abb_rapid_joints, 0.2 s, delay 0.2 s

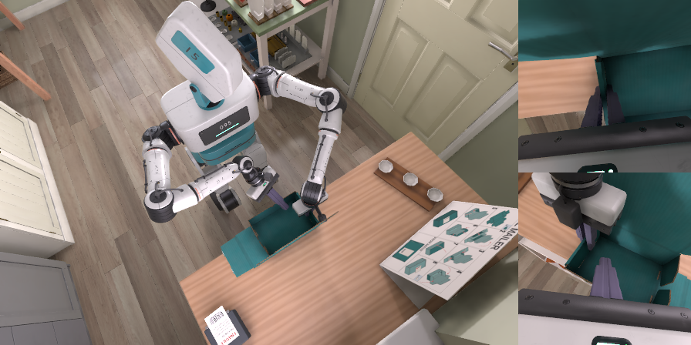R joints 109 17 -108 120 56 -66 95, 470 42 888, 60 27 -75, 36 -93 -4, 0. L joints 110 19 -122 80 113 -70 51, 528 121 820, 1 2 -100, -1 -100 -2, 9. Torso joints 260. Base. Camera 742 -133 1954, -39 14 -91, 53 84 -9
T_ROB_R: MoveAbsJ [108.9,16.7,-107.5,119.8,56.3,-65.9,95.2], vmax, fine, tool0;
T_ROB_R: g_MoveTo 0.0;
T_ROB_L: MoveAbsJ [109.7,18.8,-122.3,80.0,113.1,-70.3,51.4], vmax, fine, tool0;
T_ROB_L: g_MoveTo 9.4;
Set_torso [260.3];
Set_base [0.0,0.0,0.0];

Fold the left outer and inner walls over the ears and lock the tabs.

T_ROB_R: MoveAbsJ [103.7,7.3,-111.1,117.2,35.3,-68.0,103.5], vmax, fine, tool0;
T_ROB_L: MoveAbsJ [109.4,18.3,-122.8,79.7,112.8,-70.7,51.7], vmax, fine, tool0;
T_ROB_L: g_MoveTo 8.7;
Set_torso [259.4];
Set_base [0.1,0.0,0.0];
